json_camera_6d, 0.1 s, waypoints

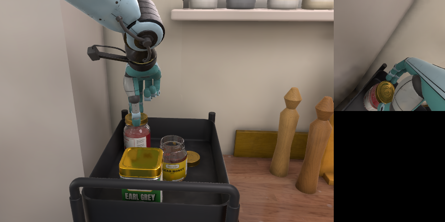R -80 7 690, 0 93 37, -11 -37 92, 61, tips 18 17 148, 28 96 149, 8 95 149, -12 47 78, -25 46 70. Camera 1069, 0 -92 -38
{"arm": {"position": [-0.080, 0.007, 0.690], "rotation": [-0.994, 0.042, -0.103, -0.111, -0.369, 0.923], "gripper": 0.061, "thumb": [0.018, 0.017, 0.148], "index": [0.028, 0.096, 0.149], "middle": [0.008, 0.095, 0.149], "ring": [-0.012, 0.047, 0.078], "little": [-0.025, 0.046, 0.070]}}

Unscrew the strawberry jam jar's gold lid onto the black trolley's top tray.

{"arm": {"position": [-0.079, 0.011, 0.692], "rotation": [-0.993, 0.047, -0.107, -0.117, -0.372, 0.921], "gripper": 0.063, "thumb": [0.018, 0.016, 0.148], "index": [0.028, 0.095, 0.149], "middle": [0.008, 0.095, 0.149], "ring": [-0.012, 0.048, 0.079], "little": [-0.025, 0.046, 0.069]}}
